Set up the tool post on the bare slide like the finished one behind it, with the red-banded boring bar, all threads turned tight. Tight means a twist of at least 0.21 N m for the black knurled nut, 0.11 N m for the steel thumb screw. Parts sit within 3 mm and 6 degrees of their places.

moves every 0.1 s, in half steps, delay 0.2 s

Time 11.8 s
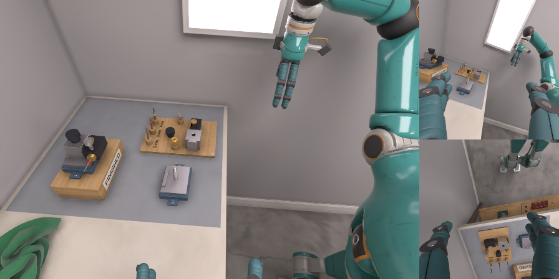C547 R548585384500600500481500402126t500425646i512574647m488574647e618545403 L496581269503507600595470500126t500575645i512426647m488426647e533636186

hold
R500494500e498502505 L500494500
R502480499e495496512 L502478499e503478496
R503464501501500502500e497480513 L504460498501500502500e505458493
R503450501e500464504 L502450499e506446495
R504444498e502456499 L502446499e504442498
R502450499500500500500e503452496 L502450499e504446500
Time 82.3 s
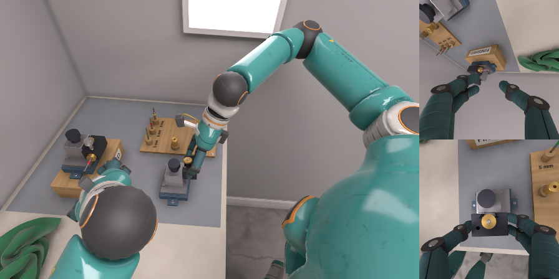C547 R490621341466593487505515599053t500465645i512536646m488536646e562560403 L446593310450564558443526422034t500526646i512475647m488475647e453593215

R500506496517506503500
R501504497512504501500
hold
R500498500503502501500
R500498500
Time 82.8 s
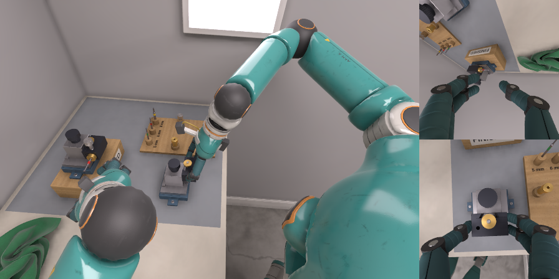C547 R490622340464593498508505600053t500465645i512536646m488536646e557558400 L446593310450564558443526422034t500526646i512475647m488475647e453593215

R500498500500500500500
hold
R500500500
R500510500
R500520500
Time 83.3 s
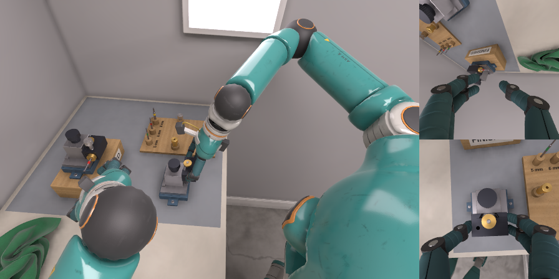C547 R490622340464593498508505600053t500465645i512536646m488536646e556559400 L446593310450564558443526422034t500526646i512475647m488475647e453593215

R500524500
R500522500
R500518500
R500512500
R500506500
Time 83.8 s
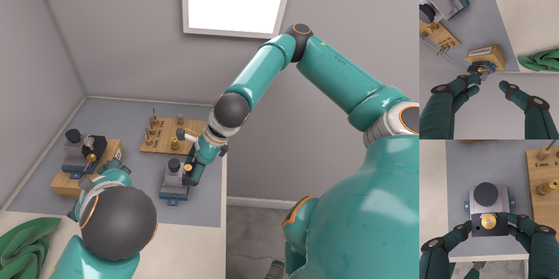C547 R490629340464593498508505600053t500465645i512536646m488536646e556562400 L446593310450564558443526422034t500526646i512475647m488475647e453593215

hold
hold
R500504500
R500506500
R500508500
hold
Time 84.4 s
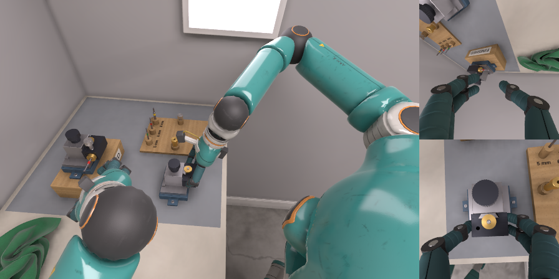C547 R490630340464593499508504600052t500466645i512535646m488535646e555563400 L446593310450564558443526422034t500526646i512475647m488475647e453593215

Rt500531489
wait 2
R500504500t500516497i500486498m500487498
Rt500501500i500500501m500500501
Rt500499500i500501500m500501500
Rt500498500i500503500m500502500
Rt500497500i500503500m500503500
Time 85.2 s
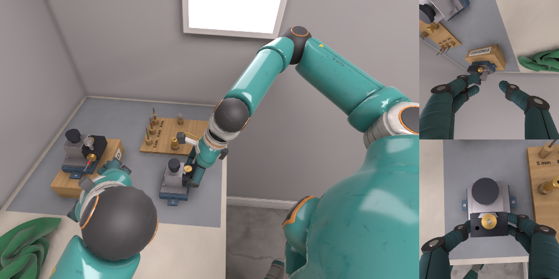C547 R490630340464593499507503600054t500465645i512537647m488536647e555563400 L446593310450564558443526422034t500526646i512475647m488475647e453593215

Rt500491500i500507500m500507500
Rt500490500i500506500m500508500
Rt500493501i500504500m500505500
hold
hold
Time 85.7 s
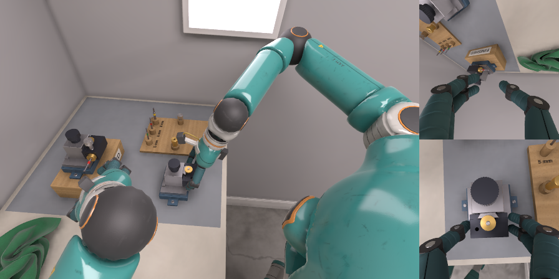C547 R490630340464593498508505600070t500456645i512543647m488543646e555564400 L446593310450564558443526422034t500526646i512475647m488475647e453593215

L505504509497500499500
L512510528492502497500
R500498500 L519520551484504495500
L528528571478508491500
R498494501 L534532584477510490500
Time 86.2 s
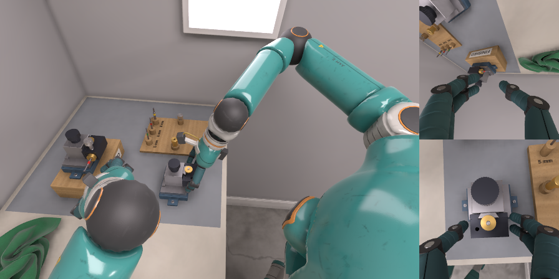C547 R490630340464593498508505600072t500455646i512544647m488544646e555563400 L448595314451567556443524421034t500526646i512475647m488475647e452593224

R500486500 L537532585477510490500e498468602
R501470502e506476499 L537532585474510489500e505462597
R502454504502500504500e515466503 L535532586476510488500
R507446526502500508500 L535534586476510488500
R515450560502498513500 L535536586476510488500
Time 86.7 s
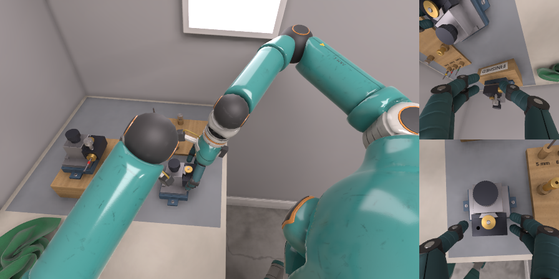C547 R490624341463593499508504600072t500455646i512544647m488544646e557559400 L458605338465585540437510423034t500526646i512475647m488475647e452587253

R520452587502498517500 L535530586478512489500
R522458596501500520500 L535532586480512488500
R523460598504500521500 L535534586479512486500
R523460598503500519500e614490516 L533534586479512486500
R522460599503500519500e611488506 L529530575482510487500
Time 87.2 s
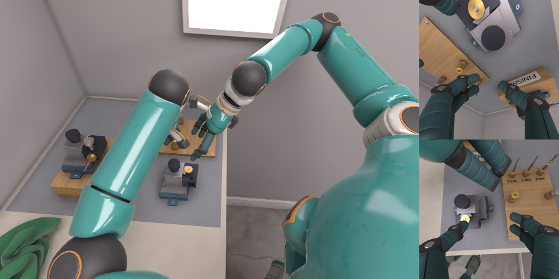C547 R494612360450587500507504600072t500455646i512544647m488544646e583556409 L467613359478594525431503428034t500526646i512475647m488475647e464584280

R522460599503500519500e605490498 L523522558486508489500
R523460598503498519500 L513514534493506495500
R523460598505498518500 L503506514497502499500
R520464587504500516500
R513472565502500513500
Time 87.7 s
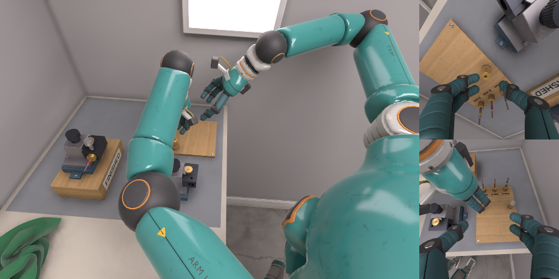C547 R501600390434575503505501600072t500455646i512544647m488544646e611554408 L474620375488599512425499434034t500526646i512475647m488475647e478580295

R509484540502500508500
R505494518
hold
hold
hold
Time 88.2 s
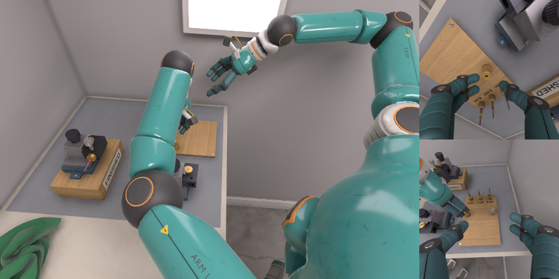C547 R503595400429571504506500600072t500455646i512544647m488544646e618553406 L474620375488598513425499434034t500526646i512475647m488475647e478580295

hold
hold
R497502499
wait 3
Le496490497
Le493474495
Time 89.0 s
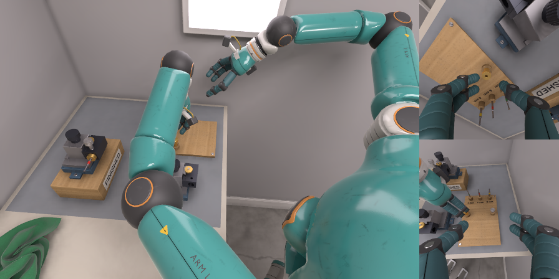C547 R502596400429571504506500600072t500455646i512544647m488544646e618554406 L474620375488598513425499434034t500526646i512475647m488475647e477580295

Le492464493
Le493460495
Le495458496
Le499458494
Le503458496
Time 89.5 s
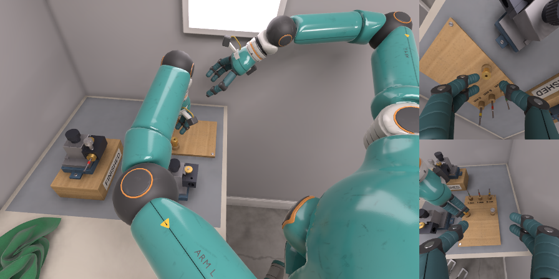C547 R502596400430571504506500600072t500455646i512544647m488544646e618554406 L474620375488598513425499434034t500526646i512475647m488475647e476571293

L499502498e504460498
Le506460499
hold
hold
L500502500
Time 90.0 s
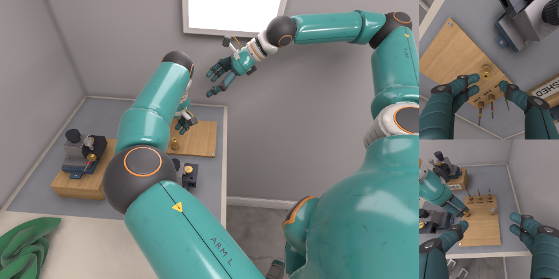C547 R502596400429571504506500600072t500455646i512544647m488544646e618553406 L474620375488598513425499434034t500526646i512475647m488475647e477561293

hold
hold
L500510509502500499500
L500522513504500498500e505512509
L499536512e504516507
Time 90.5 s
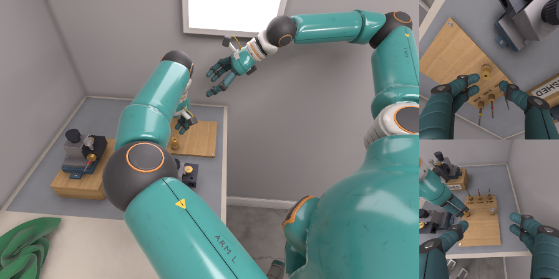C547 R502596400429571504506500600072t500455646i512544647m488544646e618553406 L474621375488598513425500434034t500526646i512475647m488475647e477562293

L500544504e500520504
L500536500
L500522500
L500510500
hold
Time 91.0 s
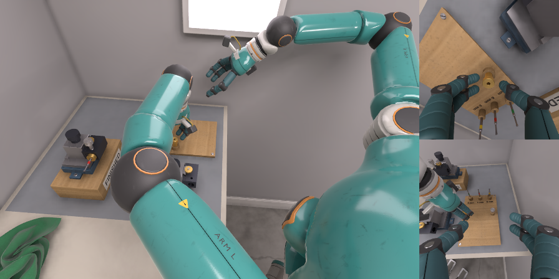C547 R502596400429571504506500600072t500455646i512544647m488544646e618554406 L474630377489598514425501434034t500526646i512475647m488475647e477566294

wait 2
Lt500494500i500506500m500506500
hold
Lt500494500m500506500
Lt500494500i500506500m500506500
Lt500494500i500506500m500506500
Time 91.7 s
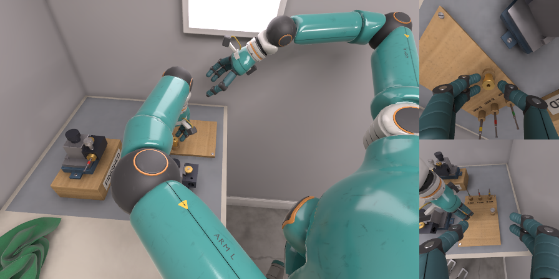C547 R502596400429571504506500600072t500455646i512544647m488544646e618554406 L474630377489598514425501434024t500521646i512480647m488480647e477566294

Lt500494500i500506500m500506500
Lt500499500i500501500m500506500
Lt500498499i500502499m500502499
Lt500493497i500506498m500504498
Lt500487495i500509497m500507497
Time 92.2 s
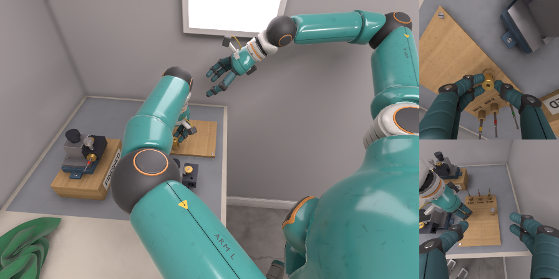C547 R502596400429571504506500600072t500455646i512544647m488544646e618554406 L474630377489598514425501434015t500517646i512484647m488486647e477566294

Lt500489496
hold
Li500509497m500507497
Lt500490496
hold
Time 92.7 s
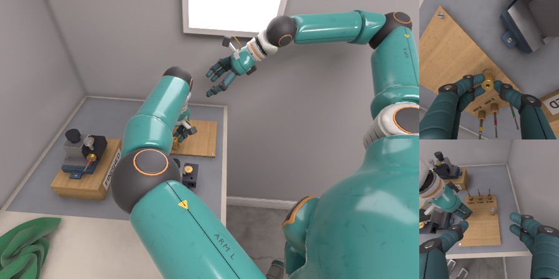C547 R502596400429571504506500600072t500455646i512544647m488544646e618554406 L474630377489598514425501434013t500515646i512485647m488486647e477566294

L500494500i500510496m500507497
L500486500t500489495
L499472498505494497500
L498458492512482496500m500508497
L493454474520468492500t500488495i500511496
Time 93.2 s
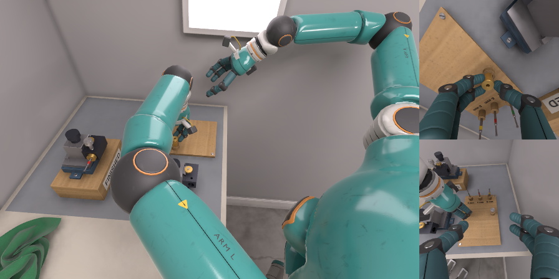C547 R502596400429571504506500600072t500455646i512544647m488544646e618554406 L474627377490598515426503432012t500515645i512485647m488487646e477565293

L490462449529458487500t500487495i500512496m500509497e429468410
L488472428534450483500e423470385
L487476414536444475500e427480367
L486474404542438467500e434494350
L486472399543438460500e448502338
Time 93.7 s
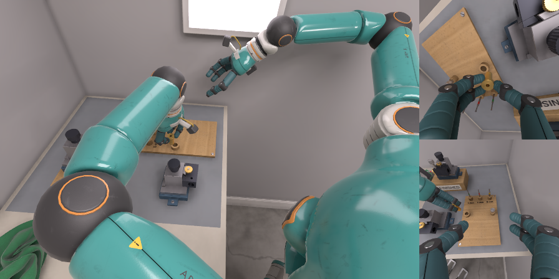C547 R502596400429571504506500600072t500455646i512544647m488544646e618554406 L471618365491593535456528415012t500515645i512485647m488487646e459557268

L486472399541440457500
L485472400541444452500
L486474402541446448500
L491480408539450444500
L500492417537454441500
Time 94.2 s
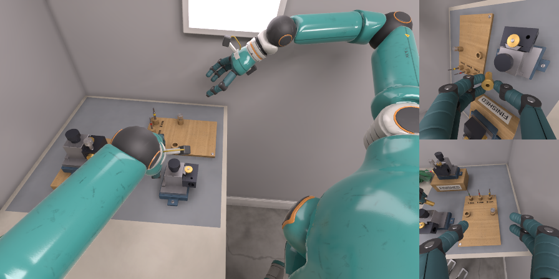C547 R502596400429571504506500600072t500455646i512544647m488544646e618554406 L467610338497575566522565427012t500515645i512485647m488487646e452561223

L515510441533462442500
L529528465531468446500
L537540481527474448500e513560460
L542544490525480451500e509576469
L543544496523482457500e510598479
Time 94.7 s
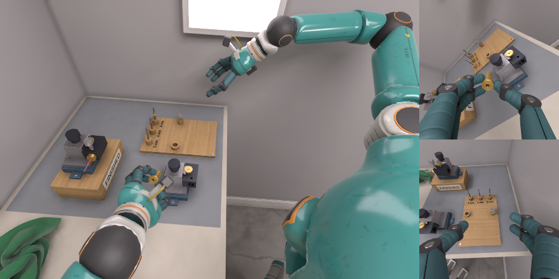C547 R502596400429571504506500600072t500455646i512544647m488544646e618554406 L472612322503548588579552469012t500515645i512485647m488487646e458571198

L546546497521484458500e519620479
L546548497521486453500e535634475
L547550496524488450500e555644472
L541546497520490456500e562628477
L535540498515492463500e558600482
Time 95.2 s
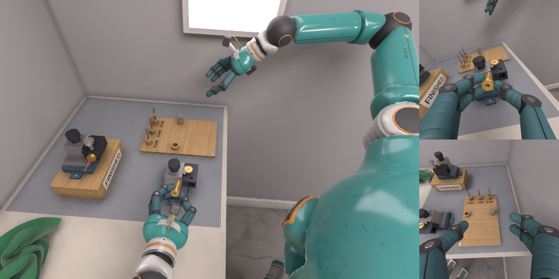C547 R502596400429571504506500600072t500455646i512544647m488544646e618554406 L484624321507526596598517488012t500515645i512485647m488487646e465604191

L521522498510496477500e539558489
L508510498504498491500e516522496
hold
hold
hold
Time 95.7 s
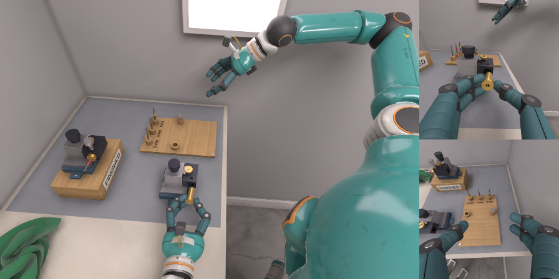C547 R502596400429571504506500600072t500455646i512544647m488544646e618554406 L489630320507517598600500493012t500515645i512485647m488487646e474618189

Rt500497501i500503501m500503501
Rt500488502i500512502m500512502
Rt500481502i500521502m500520502
Rt500477500i500521500m500521500 Lt500488495i500513495
Rt500480498i500520498m500519498
Rt500489498
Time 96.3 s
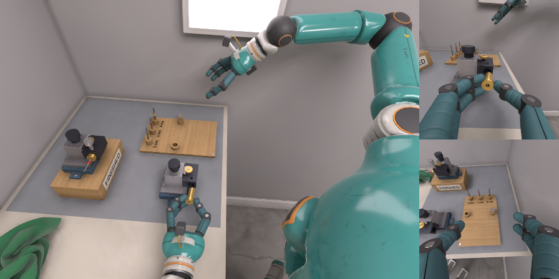C547 R502596400429571504506500600109t500436648i512562649m488562649e618554406 L489630320508518598600500492012t500515645i512485647m488487646e474618189

Rt500495498
hold
Rt500502500i500497500m500498500
Rt500511500i500489500m500489500 L498500501503498501500
Rt500512500i500488500m500488500 L497502504506498499500
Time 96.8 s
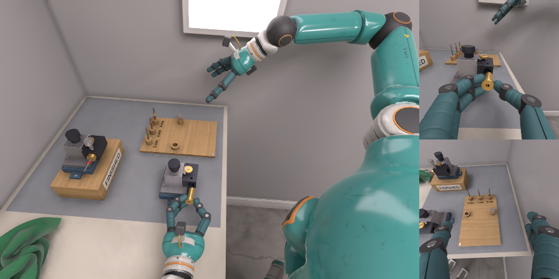C547 R502596400429571504506500600126t500425646i512574647m488573647e618554406 L489630320508518598600500492012t500515645i512485647m488487646e474618189

Rt500510499i500490499m500490499 L498502505509498500500
Rt500507499i500490499m500490499 L498502510511496499500
Rt500506500i500489500m500489500 L498500514
Rt500506500i500488500m500488500 L502500517
Rt500506500i500488500m500488499 L504500525
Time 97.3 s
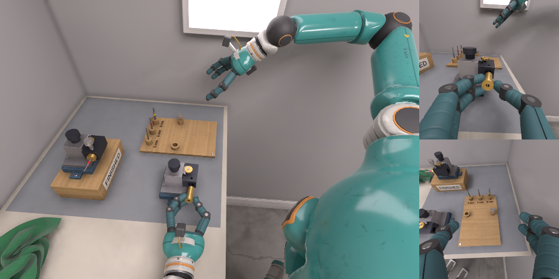C547 R502596400429571504506500600101t500440645i512558647m488557646e618554406 L488630322505511599600499495012t500515645i512485647m488487646e478625190

Rt500507500i500488496m500488495 L503500532
Rt500508500i500488490m500488489 L503500528
Rt500509500i500487485m500487486 L502500517
Rt500509497i500489488m500489489 L500500509501500502500
Rt500509493i500490493m500490494 L500500504
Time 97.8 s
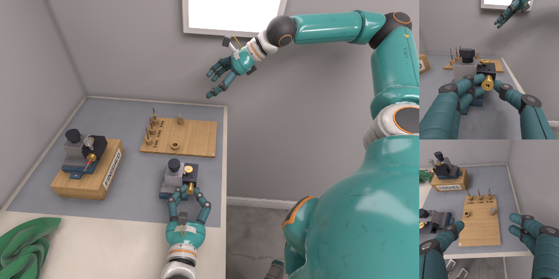C547 R502596400430571504506500600071t500450646i512538641m488537639e618554406 L489630329505511599600500495012t500515645i512485647m488487646e477628197

Rt500509489i500490497m500490497
Rt500512486i500490499m500489499
Rt500511490i500489500m500489500
Rt500509494i500495500m500495500
Rt500506499i500495500m500496500
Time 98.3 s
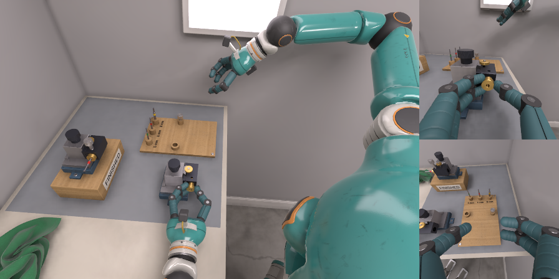C547 R502596400429571504506500600035t500468631i512521631m488520631e618554406 L489630329505510599600500495012t500515645i512485647m488487646e477629197

Rt500505500
Rt500509500i500497500
Rt500507500m500499500
Rt500506500
Rt500504500
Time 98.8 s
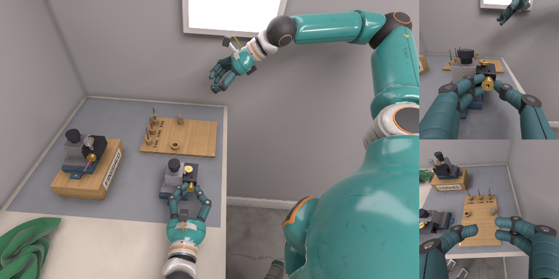C547 R502596400429571504506500600020t500479630i512516631m488516631e618554406 L489630329505510599600500495012t500515645i512485647m488487646e477629197

Rt500501499i500498499m500498499
Rt500501500i500500499m500499500
R496504500499500503500t500501500i500501500 Lt500493498i500508497m500505499
R481514498501500511500i500501500m500501500 Lt500499500i500501500m500501500
R461530495501498520500 L500500500t500501500i500499500m500499500
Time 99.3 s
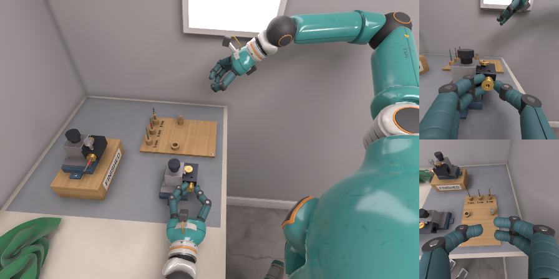C547 R502596400429570504506500600016t500482629i512515630m488515630e618554406 L489630329505510599600500495012t500515645i512485647m488487646e477629197

R441544490501496529500t500501500 Lt500502500i500497500m500497500
R431550488502496535500 L499500498t500503499i500496499m500496499
R430550486500496536500e459568521 Lt500506499i500494499m500493499e501498497
R435550486500496536500e461596520 L500500496m500493500
R433552487501498538500 L500500491i500497500m500495500
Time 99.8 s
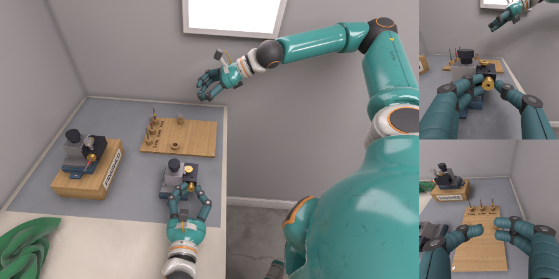C547 R488606397415552502503500600015t500483630i512515630m488516630e609564410 L489630329505510599600500495019t500519646i512482647m488484646e477629197

R427554486502496539500e456656502 L497498481497500499500
R425558485501496538500e458690479 L483492466489496501500
R429556489500498536500e459692456 L463482458480494506500
R448542495500502527500e466640452 L436470468472492507500
R466532495501502515500e475580464 L417462482465490507500
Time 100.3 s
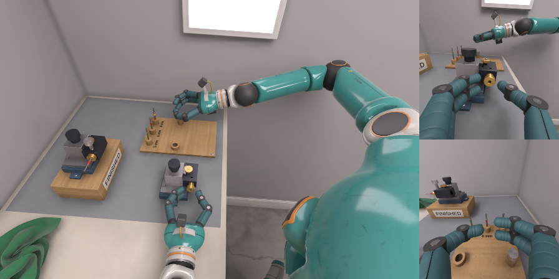C547 R468619393402521498498501600015t500483630i512515630m488516630e597606408 L486629324503516599600501497028t500523645i512478646m488478646e474619191

R478514496502500508500 L407454489463490508500
R486510498 L401454490463490508500
R493504499 L403454496463490508500e471384526
R496500497 L412456504462490508500e474424538
L448472522469494505500
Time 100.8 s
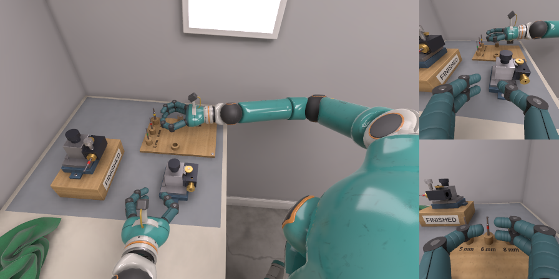C547 R461625392401510499499500600015t500483630i512515630m488516630e593617402 L460617319490549587599510506028t500523645i512478646m488478646e460582194

L481486532477496503500
L497494524
L500498509
R502500499
L500500500500500500500
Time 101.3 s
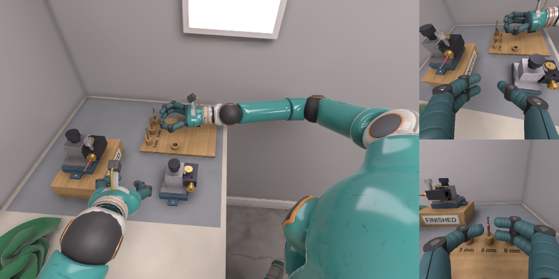C547 R461625392401511499499500600015t500483630i512515630m488516630e592617402 L453613324486563576599513507028t500523645i512478646m488478646e455578205

hold
R498500501
R488504499
R478510496500498500500
R467518497
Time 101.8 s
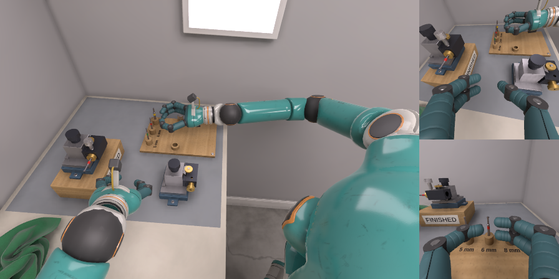C547 R460625392401511499499500600015t500483630i512515630m488516630e592617402 L453613324486563576599514507028t500523645i512478646m488478646e455578205

R462520497
R470518498
R482510500
R493504499
hold
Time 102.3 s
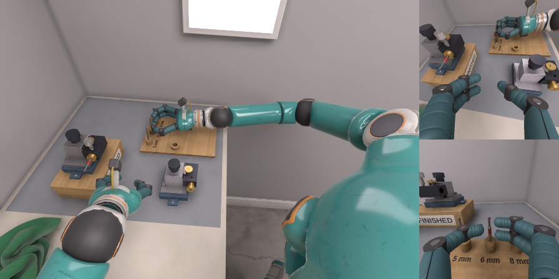C547 R452629391401510498498500600015t500483630i512515630m488516630e584620400 L453613324486563576599514507028t500523645i512478646m488478646e455578205

R500500500
hold
Rt500504500i500496500m500496500
Rt500505500i500495500m500495500
hold
Rt500504500i500495500m500495500
